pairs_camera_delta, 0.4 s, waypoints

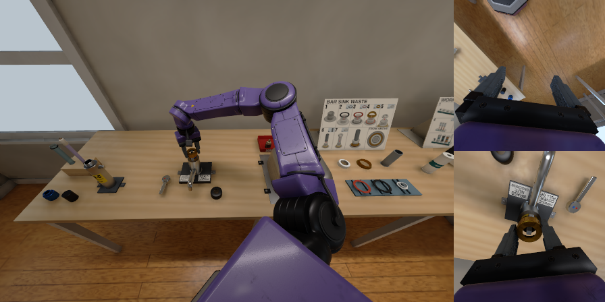R -163 6 705, 0 70 71, -89 33 -32, 48. L -545 213 164, 0 70 71, -69 52 -51, 94. Base. Head -46 45. Camera 666, 0 -70 -71

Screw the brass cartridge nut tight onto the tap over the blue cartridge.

R: position x=+0 y=+13 z=+13 rotation rx=+0.1 ry=+0.0 rz=+0.1 grip=-10 | L: position x=+0 y=+0 z=+0 | base forward=+0 left=+0 turn_left=+0.0
